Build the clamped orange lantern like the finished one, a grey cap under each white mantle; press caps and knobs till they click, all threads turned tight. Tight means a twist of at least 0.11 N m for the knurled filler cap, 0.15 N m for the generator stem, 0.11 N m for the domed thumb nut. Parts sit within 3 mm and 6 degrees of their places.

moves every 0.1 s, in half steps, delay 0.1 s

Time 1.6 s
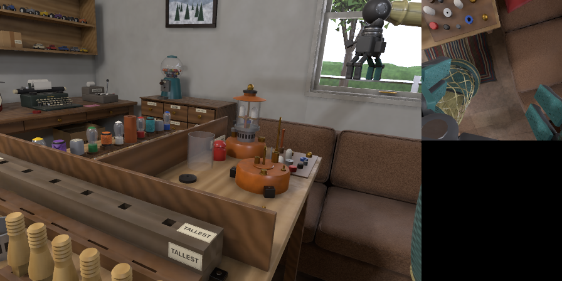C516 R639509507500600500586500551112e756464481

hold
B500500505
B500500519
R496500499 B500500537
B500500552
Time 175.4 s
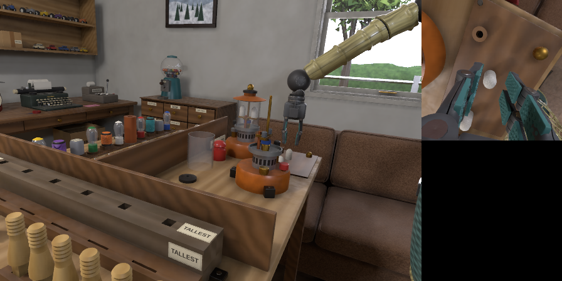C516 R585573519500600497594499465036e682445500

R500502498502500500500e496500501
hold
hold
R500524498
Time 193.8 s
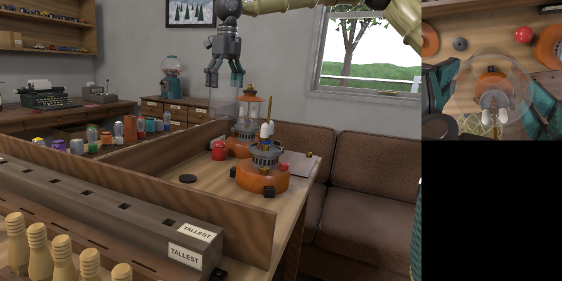C516 R513516476501600499577500563094e630440485

R573404454e575456480
R580412448e580458481
R586426447e582462483
R584456447e577472488
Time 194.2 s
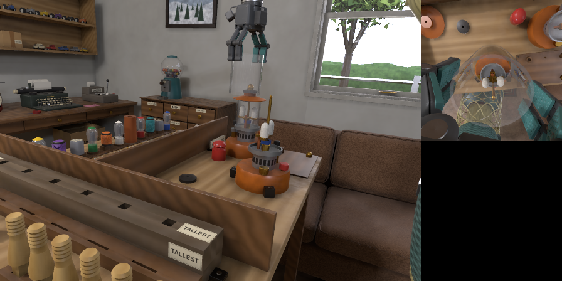C516 R530496466501600500577500563094e646430481

R575488454e568484494
R556528466e546496504
R536560477e523506511
R518586488e502514516
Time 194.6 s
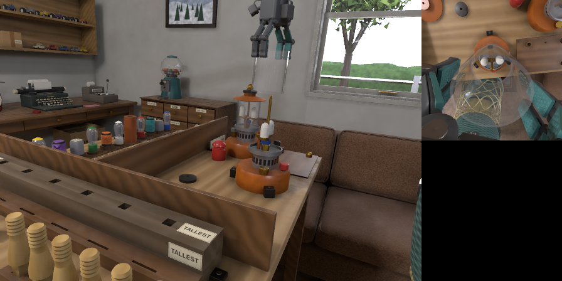C516 R544496457501600500577500564094e661426479

R505594497e488518519
R500572500e485514516
R500542500e490508511
R501516498
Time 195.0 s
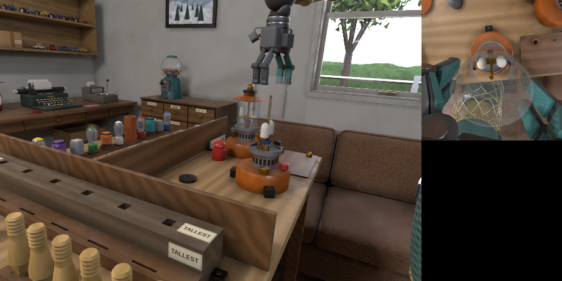C516 R545514457501600499577500563094e659429483

hold
R500498498
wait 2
R500502498
R502508500
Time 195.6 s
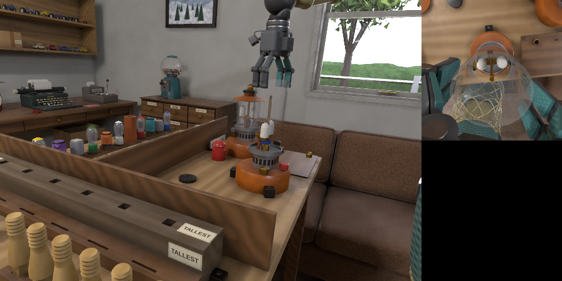C516 R546515456501600499577500563094e659430483

R502512500
R500516500
R500530498
R500550498e487514513
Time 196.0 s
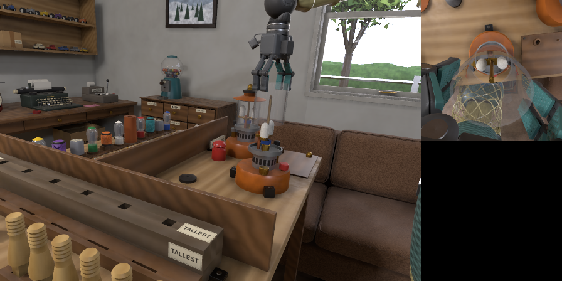C516 R546518456501600499577500564094e658430484

R500568500
R500576502
R500560500
R499542496e486512511
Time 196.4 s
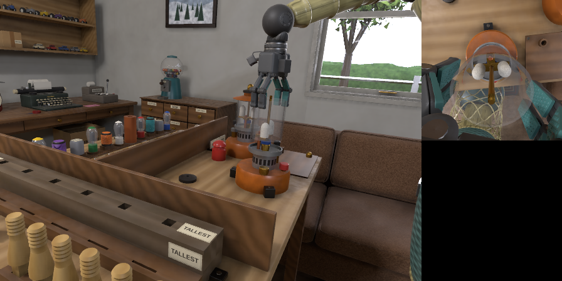C516 R546531456501600499577500563094e654433486

R500526498
R500518500
R502514500
R500512498
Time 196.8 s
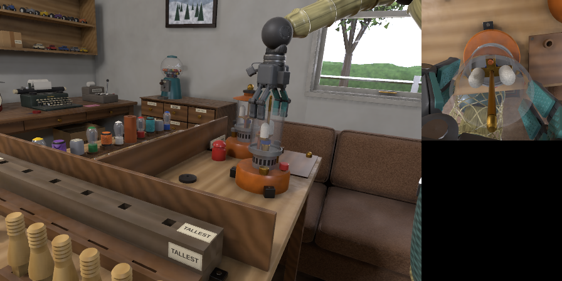C516 R546538456501600499577500563095e652434487

hold
R500508498500498498500
hold
hold
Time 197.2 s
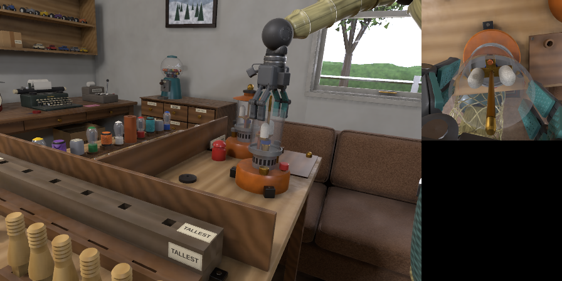C516 R546538456501600499577500564094e652435488

R498494499
R498482499
R500478498
R501482498
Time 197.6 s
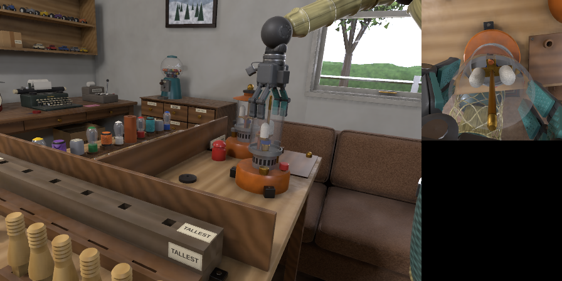C516 R546536456501600499577500564094e653434487

hold
hold
hold
hold
R500504500501500498500
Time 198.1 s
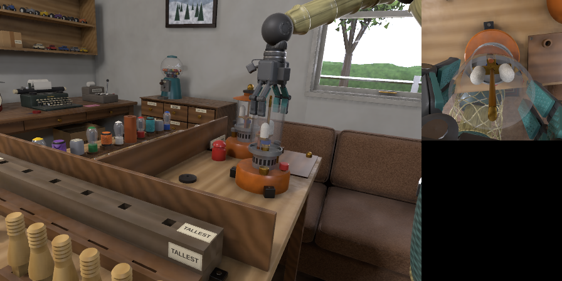C516 R546535456501600499577500564094e653434487

R500508500503500495500
R498512500
R500512500
R502512500
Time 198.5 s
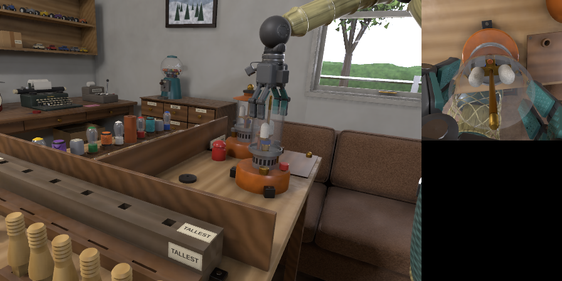C516 R546537456503600500577497564094e651433486

R500512500e496508507
R500512498
R500508498
hold
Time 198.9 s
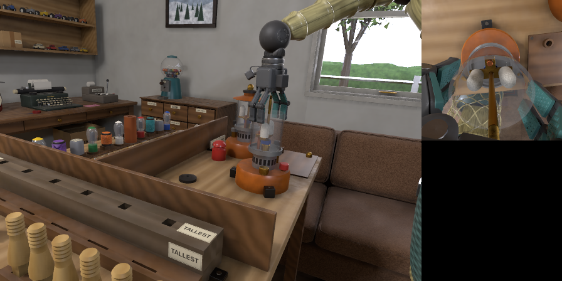C516 R546540456503600500577497564094e650435487

hold
R500500500
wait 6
R500502500500500500510
hold
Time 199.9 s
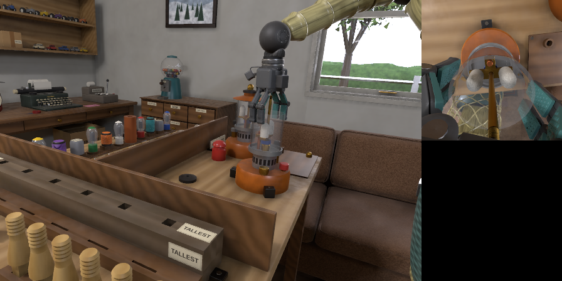C516 R546540456503600500577497564094e650435487

hold
hold
hold
hold
R500476498
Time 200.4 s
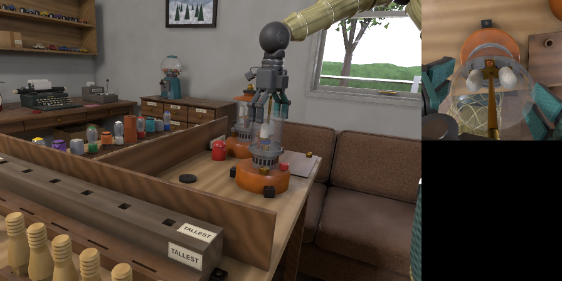C516 R546540456503600500577497564104e650435487

R500450498
R501438498500498500500e521490495
R498444500500494500500
R482462512500492500500
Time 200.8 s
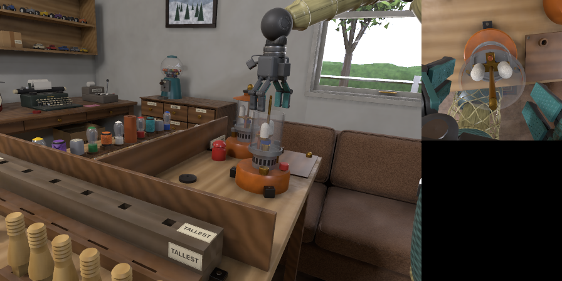C516 R546530456503600500576498565104e653433486

R461480519500490500500
R430500518500484500500e442522507
R405516514500478500500e413532506
R389532501500474500500e395536500
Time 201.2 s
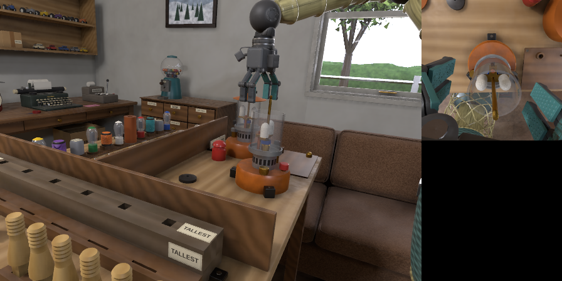C516 R535527460503600500569498572104e648434486

R385540484500470502500e388540494
R390548470500468502500e388544487
R394552461500468502479e393546482
R399556454500466502500e396550479
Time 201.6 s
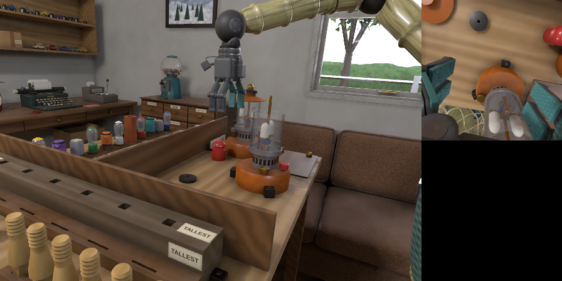C516 R511536456503600500551498586104e624443485

R402556449499464504460e400552476
R405560444499464504473e403556471
R408560441500466502500e404558467
R410562441500466502500e407562464
